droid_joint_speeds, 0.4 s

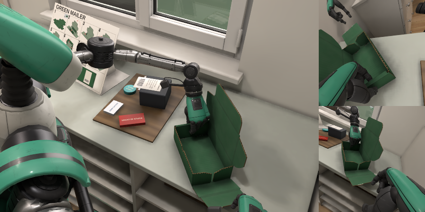R joints 70 87 -69 103 127 -51 -36, 473 -316 887, -10 32 -94, 77 62 13, 33, tips 15 14 124, 15 80 125, 6 43 74, -10 40 67, -22 39 60. L joints 87 27 -83 69 104 -72 -62, 565 63 823, 3 15 -99, 15 98 15, 0, tips 16 -41 123, 16 -59 122, 6 -46 62, -10 -43 56, -22 -42 51. Torso joints 199. Base. Camera 136 -596 1618, 31 68 -66, 91 -41 1

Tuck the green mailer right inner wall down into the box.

[-0.12, -0.09, -0.07, -0.09, 0.00, 0.11, -0.06, 0.66, 0.000, 0.000, 0.000, 0.000, 0.000, 0.000, 0.000, 0.000, 0.000, 0.000, 0.000, 0.000, 0.000, 0.000, 0.000, 0.00, 0.00, 0.00, -0.01, 0.00, 0.00, 0.00, 1.00, 0.000, 0.000, 0.000, 0.000, 0.000, 0.000, 0.000, 0.000, 0.000, 0.000, 0.000, 0.000, 0.000, 0.000, 0.000, 0.000, 0.000, 0.000, 0.000]
